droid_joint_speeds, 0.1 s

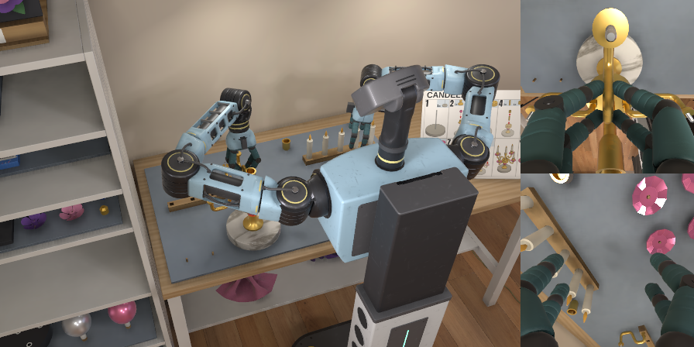R joints 105 45 -104 108 100 -79 -95, 461 -139 178, 4 9 -100, -91 42 0, 88, tips 19 -52 131, 19 52 132, -19 51 131, -19 -52 132. L joints 109 64 -101 112 -70 102 -42, 384 269 216, -24 1 -97, 0 -100 -1, 5, tips 18 11 130, 19 -10 130, -19 -10 130, -19 11 130. Torso joints 646. Base. Camera -755 557 1285, 70 -21 -68, -31 -95 -3

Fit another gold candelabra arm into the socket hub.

[0.00, 0.00, 0.00, 0.00, 0.00, 0.00, 0.00, 0.21, 0.000, 0.000, 0.000, 0.000, 0.000, 0.000, 0.000, 0.000, 0.000, 0.000, 0.000, 0.000, 0.00, 0.00, 0.00, 0.00, 0.00, 0.00, 0.00, 1.00, 0.000, 0.000, 0.000, 0.000, 0.000, 0.000, 0.000, 0.000, 0.000, 0.000, 0.000, 0.000, 0.000, 0.000, 0.000, 0.00]
